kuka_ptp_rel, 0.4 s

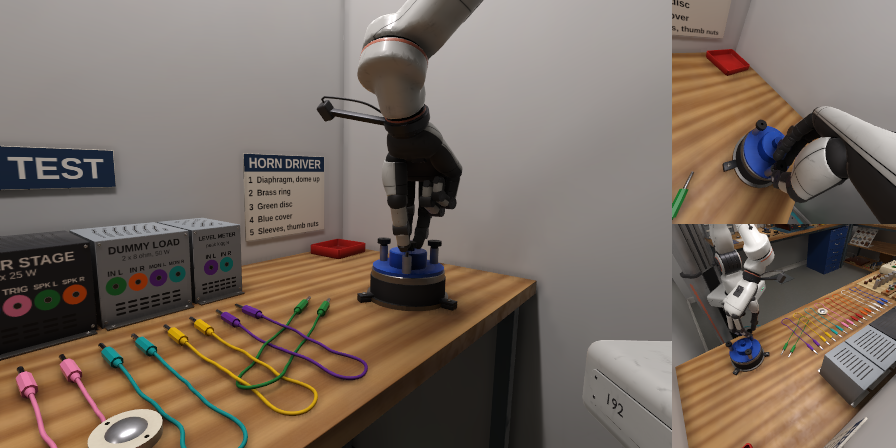R joints 39 1 127 -64 64 90, 324 -375 925, 0 0 -100, -47 -88 0, 16, tips 21 48 176, 34 84 178, 9 87 178, -14 61 79, -31 60 72. Torso joints 465. Base. Camera 422 260 1038, 4 -99 -14, -100 -4 0

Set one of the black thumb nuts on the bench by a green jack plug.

PTP_REL {A1 -0.01, A2 -0.61, A3 -0.27, A4 0.21, A5 0.75, A6 -1.02}
GRIP(1.5)
